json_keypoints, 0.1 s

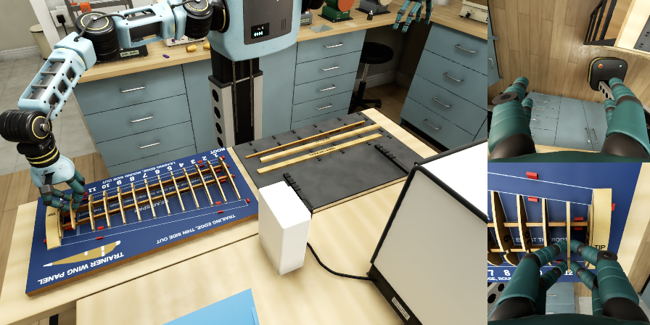R 277 -728 926, 0 0 -100, -19 -98 0, 0, tips 18 -7 131, 19 7 131, -19 7 131, -19 -7 131. L 303 505 1111, 0 0 -100, 0 -100 0, 112, tips 19 66 131, 19 -66 131, -19 -66 131, -19 66 131. Base. Camera 946 -637 1482, -64 40 -66, 55 83 -3
{"right": {"points": [276.2, -728.1, 1046.3, 278.6, -718.2, 926.4, 274.7, -737.8, 926.3], "thumb": [18.5, -7.2, 130.7], "index": [18.6, 7.3, 131.0], "middle": [-18.6, 7.3, 130.9], "ring": [-18.6, -7.3, 131.0]}, "left": {"points": [303.3, 504.8, 1231.1, 303.0, 438.9, 1111.2, 303.1, 570.6, 1111.1], "thumb": [18.6, 66.1, 131.0], "index": [18.6, -66.1, 131.0], "middle": [-18.6, -66.1, 131.0], "ring": [-18.6, 66.1, 131.0]}, "base": [0.0, 0.0, 0.000]}

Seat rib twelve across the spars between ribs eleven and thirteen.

{"right": {"points": [277.9, -726.8, 1040.6, 279.3, -716.2, 920.7, 275.3, -736.2, 920.6], "thumb": [18.5, 4.6, 124.7], "index": [18.6, -12.2, 120.9], "middle": [-18.6, -10.8, 121.2], "ring": [-18.6, 10.6, 121.3]}, "left": {"points": [303.2, 504.9, 1231.2, 302.9, 438.9, 1111.3, 302.9, 570.6, 1111.1]}, "base": [0.0, 0.2, 0.000]}
